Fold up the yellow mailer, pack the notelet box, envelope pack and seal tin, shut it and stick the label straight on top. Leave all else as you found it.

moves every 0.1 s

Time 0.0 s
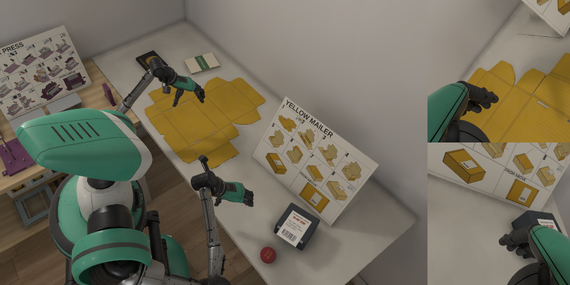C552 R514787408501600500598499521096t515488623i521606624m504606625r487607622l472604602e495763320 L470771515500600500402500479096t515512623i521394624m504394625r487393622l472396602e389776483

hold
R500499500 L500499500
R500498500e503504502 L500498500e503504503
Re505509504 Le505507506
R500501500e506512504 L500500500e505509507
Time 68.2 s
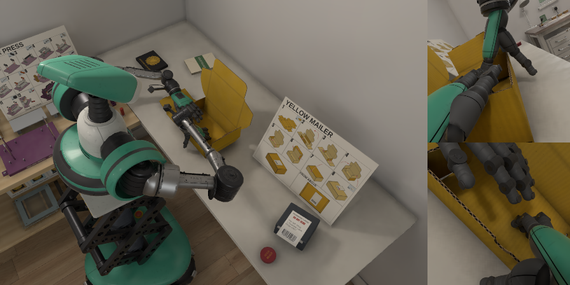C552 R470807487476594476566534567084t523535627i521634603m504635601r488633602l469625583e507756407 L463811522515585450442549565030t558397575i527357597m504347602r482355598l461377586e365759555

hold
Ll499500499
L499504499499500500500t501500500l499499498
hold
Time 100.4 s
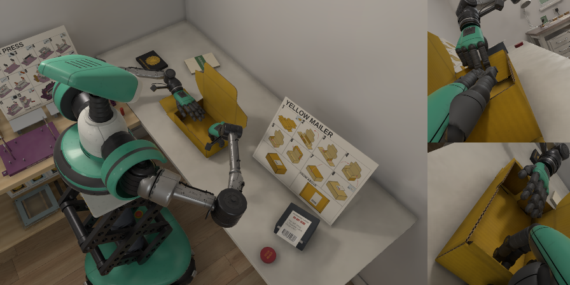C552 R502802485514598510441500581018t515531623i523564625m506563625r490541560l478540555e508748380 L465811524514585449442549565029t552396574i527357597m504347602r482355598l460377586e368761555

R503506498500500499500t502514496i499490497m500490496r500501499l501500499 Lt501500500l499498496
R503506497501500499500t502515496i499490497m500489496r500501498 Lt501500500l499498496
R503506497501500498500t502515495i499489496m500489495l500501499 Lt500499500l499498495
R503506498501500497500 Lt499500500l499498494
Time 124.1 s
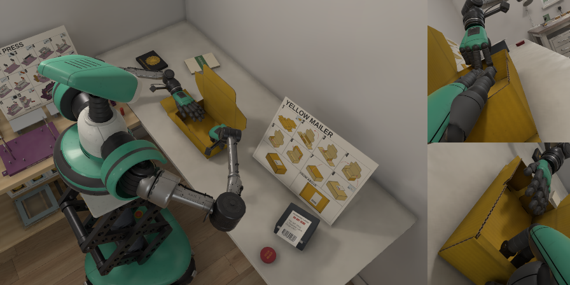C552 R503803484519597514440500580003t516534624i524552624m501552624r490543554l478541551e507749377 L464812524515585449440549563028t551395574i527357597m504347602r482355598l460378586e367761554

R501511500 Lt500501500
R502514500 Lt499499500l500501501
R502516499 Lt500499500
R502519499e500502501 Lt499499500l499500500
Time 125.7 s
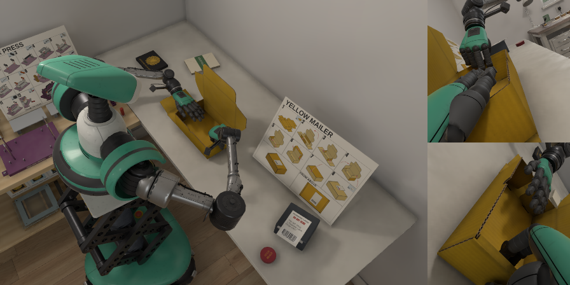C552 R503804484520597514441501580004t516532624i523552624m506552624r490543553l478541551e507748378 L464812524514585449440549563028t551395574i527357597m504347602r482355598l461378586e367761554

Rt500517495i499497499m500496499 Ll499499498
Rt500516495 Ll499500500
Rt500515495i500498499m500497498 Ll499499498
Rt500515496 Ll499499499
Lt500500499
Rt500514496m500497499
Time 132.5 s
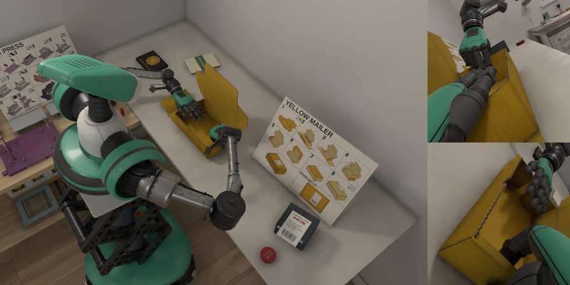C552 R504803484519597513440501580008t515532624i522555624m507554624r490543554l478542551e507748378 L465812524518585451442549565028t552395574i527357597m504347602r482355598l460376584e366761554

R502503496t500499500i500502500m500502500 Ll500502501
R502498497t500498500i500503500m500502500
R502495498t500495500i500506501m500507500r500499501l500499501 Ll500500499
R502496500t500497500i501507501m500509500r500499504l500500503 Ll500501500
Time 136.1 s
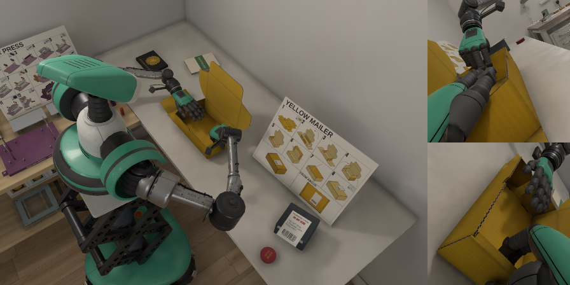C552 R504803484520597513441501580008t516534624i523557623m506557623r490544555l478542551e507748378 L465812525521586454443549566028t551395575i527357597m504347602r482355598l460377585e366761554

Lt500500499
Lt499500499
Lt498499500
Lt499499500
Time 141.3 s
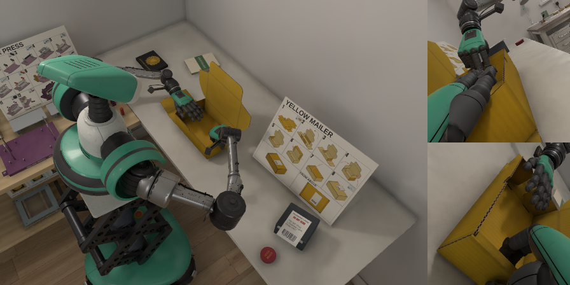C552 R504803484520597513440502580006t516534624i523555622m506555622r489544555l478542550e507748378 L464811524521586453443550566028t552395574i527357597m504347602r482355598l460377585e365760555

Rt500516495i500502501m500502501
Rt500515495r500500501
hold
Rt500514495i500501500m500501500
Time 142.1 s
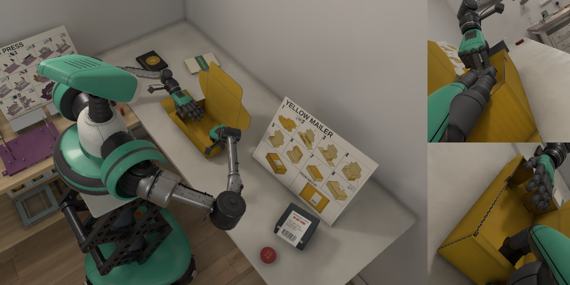C552 R504804484521597513441502580010t516533624i523558624m506558623r489544554l478542550e507748378 L464811524520586453443549566028t552395574i527357597m504347602r482355598l460377585e365760555

hold
Rt500512496
hold
hold
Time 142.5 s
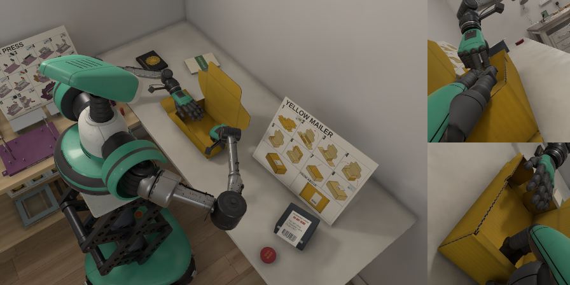C552 R504803484521597513440503580008t516535624i523558624m506558623r490544555l478542551e507748378 L464811524520586453443549566029t553396574i527357597m504347602r482355598l460377585e365760555

hold
L501502500500500500500
R500505500500501502500 L501503500
R500513499500501505500 L500505500501500498500
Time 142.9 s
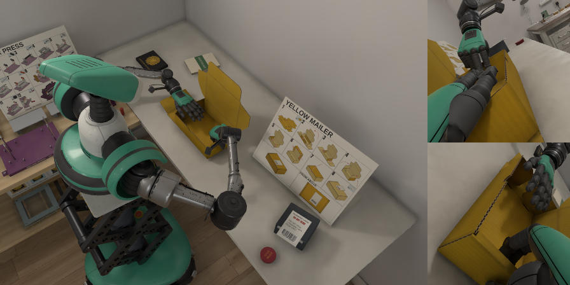C552 R504803484521597513441502580008t516535624i523558624m506558623r490544555l478542551e507748378 L465811524520586453443549566029t553396574i527357597m504347602r482355598l460377585e365760555

R499520498500501506500 L500506499
R500522497499501505500 L501506499501500498500
hold
hold
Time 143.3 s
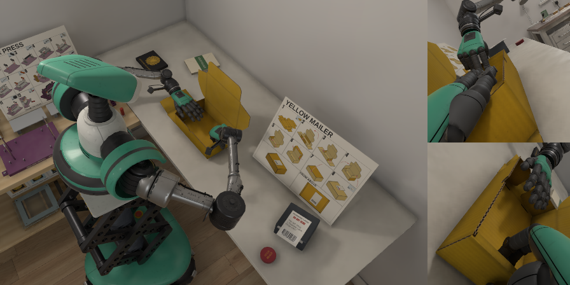C552 R504804485519597514441500581011t515533624i523558624m506558623r489543554l478542550e507748378 L464811524522586454444550566028t552395574i527357597m504347602r482355598l460377585e364760555

hold
hold
L501506500
Lt500500501
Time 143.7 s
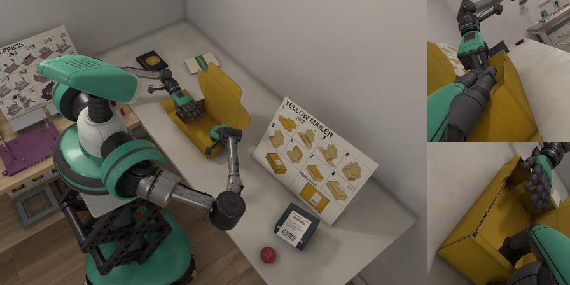C552 R504804485519597514441500581010t515533624i523558624m506558623r489543554l478542550e507748378 L464811524522586454444550566028t552395574i527357597m504347602r482355598l460377585e364760555

hold
Rt501514496
Lt499500500
hold
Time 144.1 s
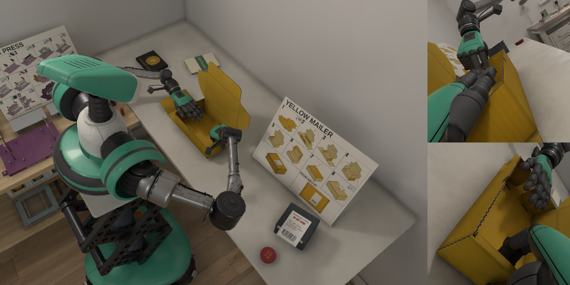C552 R504804485519597514441500581010t515533624i523558624m506558623r489543554l478542550e507748378 L464811524522586454444550566028t551395574i527357597m504347602r482355598l460377585e364760555

hold
hold
Lt502500500
Lt501500500
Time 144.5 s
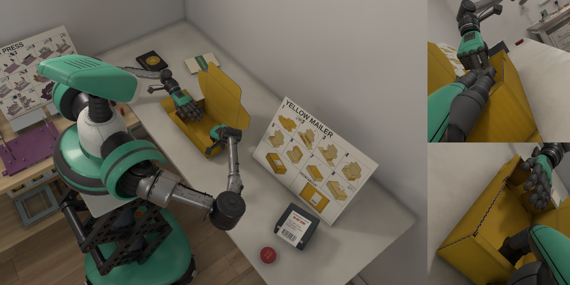C552 R504804485519597514441500581011t515533625i523558624m506558623r489543554l478542550e507748378 L464811524522586454444550566028t551395574i527357597m504347602r482355598l460377585e364760555

hold
L502506500
Lt499500500
hold
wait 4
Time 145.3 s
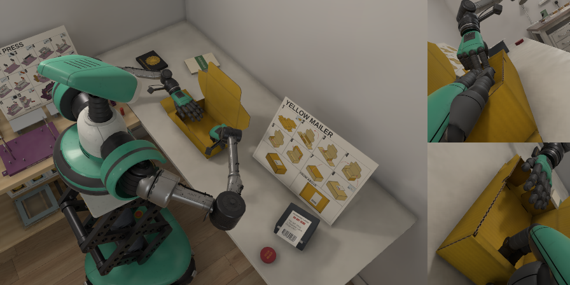C552 R504804485519597514441500581011t515533625i523558624m506558623r489543554l478542550e507749378 L464811524522586454444550566027t549394574i527357597m504347602r482355598l460377585e364760555

hold
hold
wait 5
R501517496498500505500 L504506498499500502500
R501513496t500509498i501503501m501503502r500500503l501499502 L506505496497500504500
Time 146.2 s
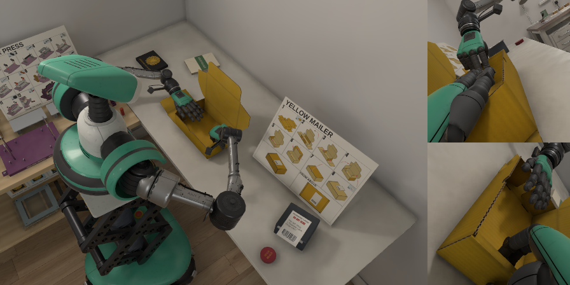C552 R504804485519597513441500580010t515533624i523558624m506558623r489543554l478542550e507748378 L464811524522586454444550566027t549394574i527357597m504347602r482355598l460377585e365760555

R501510496498501505500t500498499i501508501m501508502r501497508l500499504 L506504495496500504500
R501506497499501505500t500491500i501511502m500511502l501498507 L506503495497499503500t500499500
R501502497499501505500t501490500m500509501r500497511l501498505 L506502495497499503500
R501497498r500499510l501499503 L505500496497500504500
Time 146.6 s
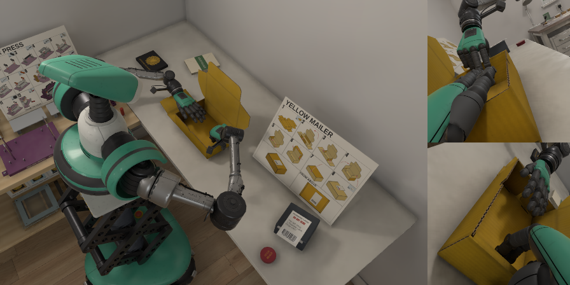C552 R504803484515598512441499581028t515526624i524569626m506569625r490540560l478540557e507748378 L466811521516585450441549564027t551394574i527357597m504347602r482355598l460377585e367761555

R501485500t500497500r500500509l500500502 L504495498497500503500t499500500
R501472502499500502500r500500506l500500502 L503490500498500502500t500501500
R499466503r500500501 L499486503500500501500t502501500
R497468503r500500498e504487504 L494485508502500499500t506502500
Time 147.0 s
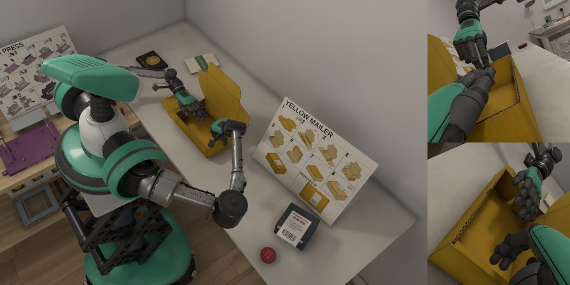C552 R504793484512599511441499581032t515523624i524570626m506571625r490540569l478539559e508745378 L467807521514585448439548563028t551395574i527357597m504347602r482355598l460377585e368760555

R495478505 L487487519504500498500
R494489508 L481489531506500498500
R493496510 L476491537507500499500e481480503
R493498510 L474492540508500498500e480480502
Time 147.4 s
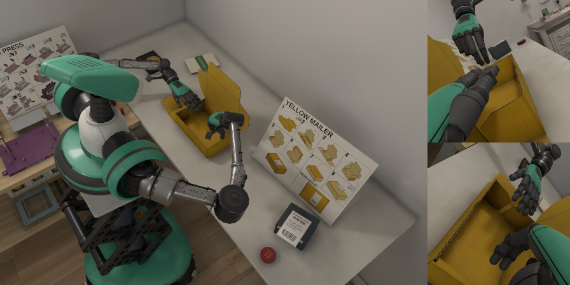C552 R502786486512599511441499581032t515523624i524570626m506571625r490540566l478539559e509743381 L461803531516587454440546566029t555396574i527357597m504347602r482355598l460377585e361754557

R493499509 L473491541509500498500e481481501
R492500509 L473492540509500498500e482483500
R492500510 L474492541508499499500e484484499
R490502511 L473494541508499500500
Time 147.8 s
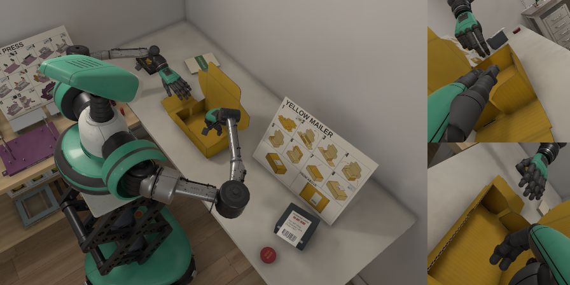C552 R499786491512599511441499581032t515523624i524570626m506571625r490540566l478539559e510743385 L450799549520592466441539571029t556396574i527357597m504347602r482355598l460377585e352746557

R488505511 L472495540508500501500
R486509511 L472498539508501502500
R484512510 L472501538507500504500
R483516510 L472504537506500505500
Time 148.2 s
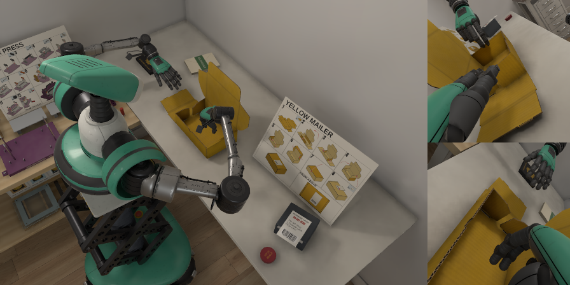C552 R492789496512599510441499581032t515523624i524570626m506571625r490540566l478539559e510745390 L437798569518596478440528575029t556396574i527357597m504347602r482355598l460377585e349742556

R486522509 L476509532504500504500
R490528506 L481514525502500502500
R494535502 L486519518
R498535500 L490521512500500500500
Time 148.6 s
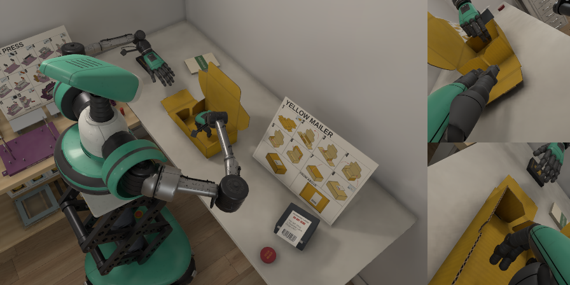C552 R488801499512599510441499581032t515523624i524570626m506571625r490540566l478539559e509750393 L428803581515597482440524576029t556396574i527357597m504347602r482355598l460377585e350744556

R500523500 L494514506
R500508500 L498505502
L500500500500500500500
hold
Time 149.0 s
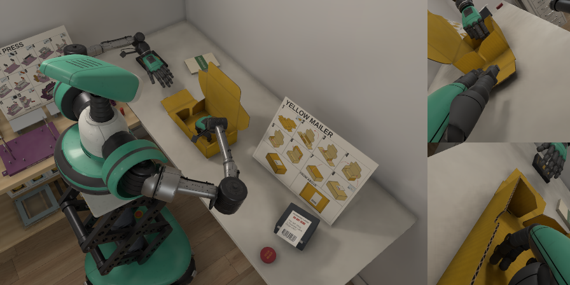C552 R488807499512599511441499581032t515523624i524570626m506571625r490540566l478539559e509753393 L427807583515597481440524576029t556396574i527357597m504347602r482355598l460377585e351745556

hold
hold
L499500500
R499499499 L498499500
hold
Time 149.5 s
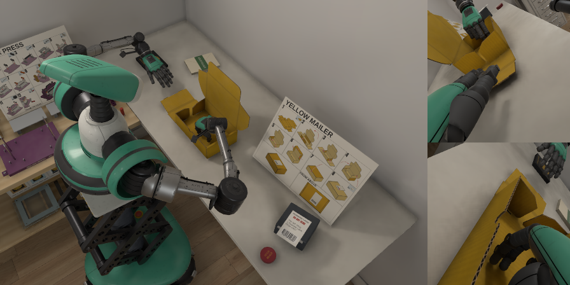C552 R488807499512599511441499581032t515523624i524570626m506571625r490540566l478539559e509753393 L426807583515597481440524576029t556396574i527357597m504347602r482355598l460377585e351745556

L500499499
hold
hold
R501505500500501500500e501498501 L501515503498501499500
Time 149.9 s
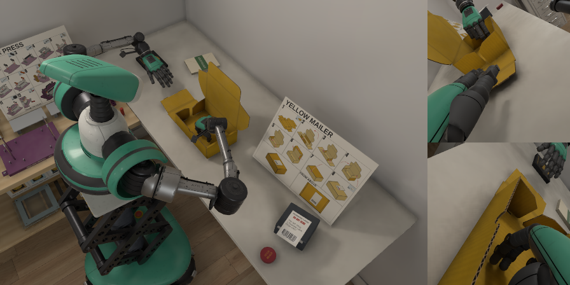C552 R488807499512599511441499581032t515523624i524570626m506571625r490540566l478539559e509753393 L426807583515597481440524576029t556396574i527357597m504347602r482355598l460377585e351745556

R501510500 L502529506497501498500
R501511501 L502533504e517515501
R502511500i500502500 L501529501
R502513499t500501500 L503522497
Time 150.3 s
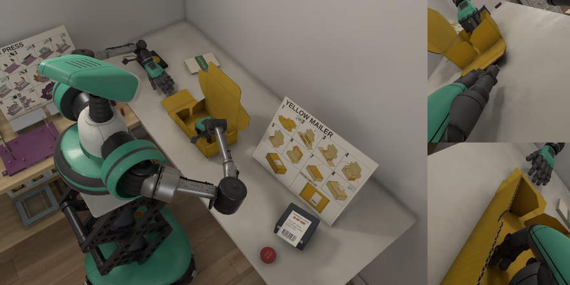C552 R488808499512599511442498581032t515522624i524568625m506571625r490540566l478539559e509752393 L427820584517596478441528576029t556396574i527357597m504347602r482355598l460377585e358751557

R502514499i500503500 L506518493
Ri500504501 L510510489
L514504485
Rt501503500i500501501m500498500r500500499 L516500482
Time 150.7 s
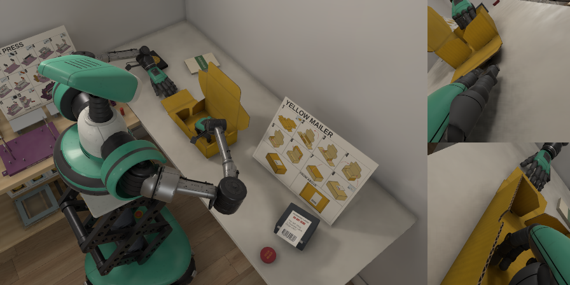C552 R488808499512599511442498581032t515522624i524568625m506571625r490540566l478539559e509753393 L430823579517596478441527576029t556396574i527357597m504347602r482355598l460377585e358753556

Rt501507499i500499500m500496499r500500498l501500499 L517499480m501500500
Rt501511498i500497500m500495498r500500497l501500497 L518499478
Rt501510499m500497499r500500497 L519499476
Rt501508499i500498500r500500497l501500497 L520499477
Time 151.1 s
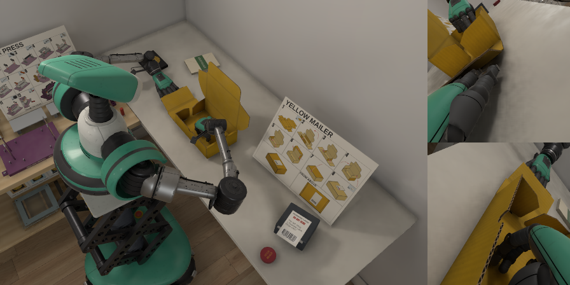C552 R487808499512599512442498581023t514528623i524567624m506566624r490540563l479539556e509753394 L438823568517596478441527576029t556396574i527357597m505347602r482355598l460377585e356753556

Rm500501501r500500497 L519497478
Rt501500501i500501501m500502501r500500497l500500498 L515490482m500499500e499494502
Rt501499501m500503501r500501498l500501499 L511483487
Rt501498501i500502501m500502500 L510479489m500498498
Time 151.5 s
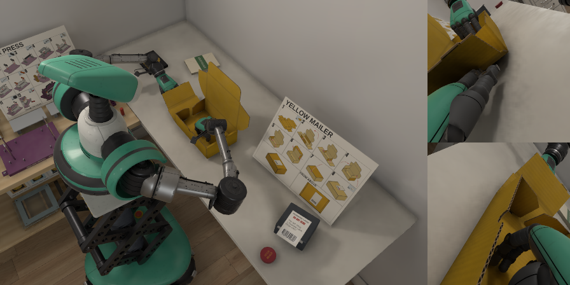C552 R487808499512599512442497581024t514529623i524567624m506568625r491540560l479540554e509753393 L443819561517596479441527576028t556396574i527357597m505348604r482355598l460377585e355751556

Rr499501501l500500501 L511479488m500498497
Rt501497501m500501500r499500502l500500502 L513480486m500497496
Rr500500503l500499502 L514484484m500495493
Rt501496501i500503501l500499502 L511489488
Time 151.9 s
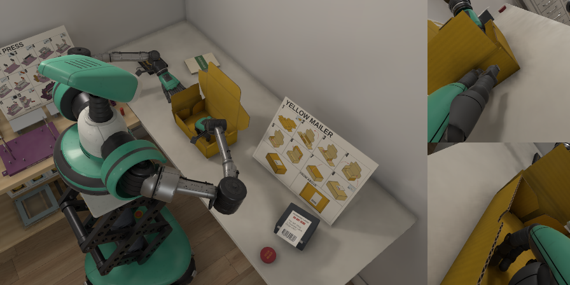C552 R487808499512599512442498581025t514528623i524567624m506569625r490540562l479540556e509753393 L448810554516596479441527576027t556396574i527357597m505351608r482355598l460377585e354749557

Rr500500502 L506494495499500499500m499493490
Rl500500502 L495499509m499493490
Rm500501500r500500501 L485503523m499493490
Rr500500501 L478504532499500499500m500495491
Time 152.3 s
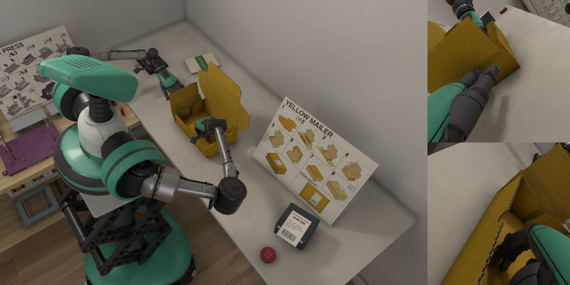C552 R487808499512599512442497581025t514528623i524567624m506570625r490540564l478539558e509753393 L444810560518596478441528576029t556396574i527357597m504347603r482355598l460377585e353748556

L477501534498501498500
L478496533496501497500m500498496
L482489530495501494500m500501502
L493481520495502490500
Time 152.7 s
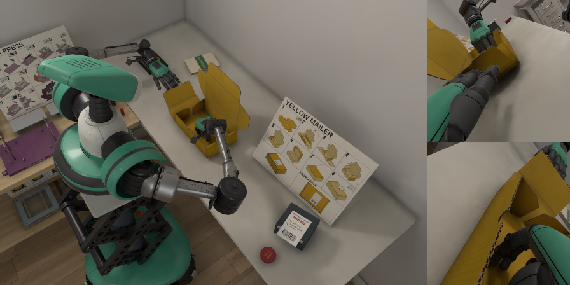C552 R487808499512599512442498581025t514528623i524567624m506570625r490540565l478539558e509753393 L436806573525593472445538574030t556396574i527357597m504345599r482355598l460377585e353748556

L505473508495503487500m500503504
L513469500495503485500e501496501
L515469497496503485500
L510480498497502490500
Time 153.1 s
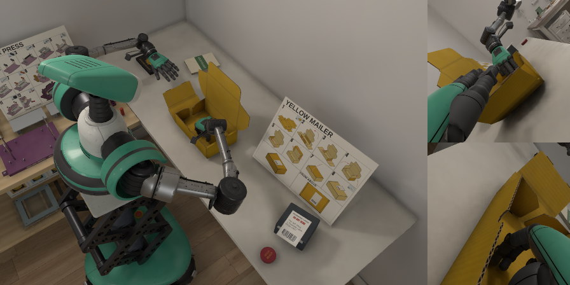C552 R487808499512599512442498581025t514528623i524567624m506570625r490540565l478539558e509753393 L441793572543583465458553574029t556396574i527357597m504347601r482355598l460377585e353747557

hold
hold
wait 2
L502501501
L503502501
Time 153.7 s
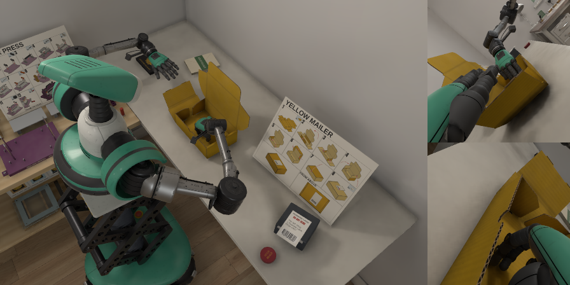C552 R487808499512599512442498581025t514528623i524567624m506570625r490540565l478539558e509753393 L441792572544582464459554573029t556396574i527357597m504347602r482355598l460377585e353747557

hold
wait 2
Lt503502501i500501502
Lt518519512i499509511m501506507r500508508l500501502
Lt521547530i498522520m502521517r502544522l502519514
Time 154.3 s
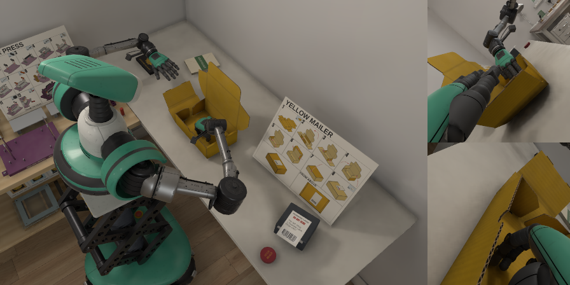C552 R487808499512599512442498581025t514528623i524567624m506570625r490540565l478539558e509753393 L441793572544582464459554573032t562401577i526359601m504348603r483358600l460377585e354747557

Lt499574543i498529521m502531520r505588506l511562514
Lt456588538i498526516m501537515r507589461l517578484
Lt446568520m501525507r506552451l513555460
Lt457539503i499507503m500513502l511519466
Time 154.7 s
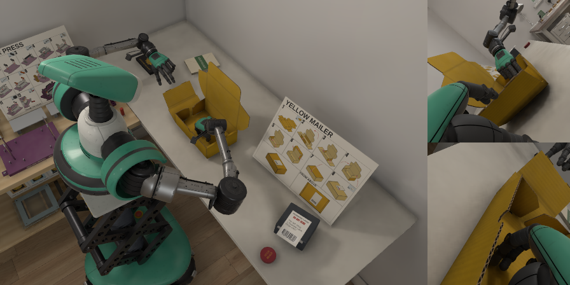C552 R487808499512599512442498581025t514528623i524567624m506570625r490540565l478539558e509753393 L441793572544582464459554573089t537495626i524391623m506390625r490459578l475460577e354747557

L502501501t481517497i500503501m500504500
Lt491507498r500500494l501500494
L506508495
L514520485
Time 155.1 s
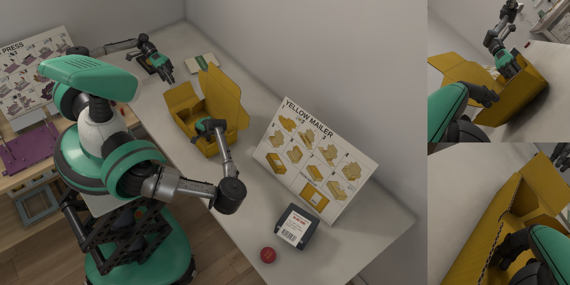C552 R487808499512599512442498581025t514528623i524567624m506570625r490540565l478539558e509753393 L442794571544582464459554573096t516512623i524394624m506394625r490460567l479461560e354748557

L516522483
L509512491
hold
L501500501
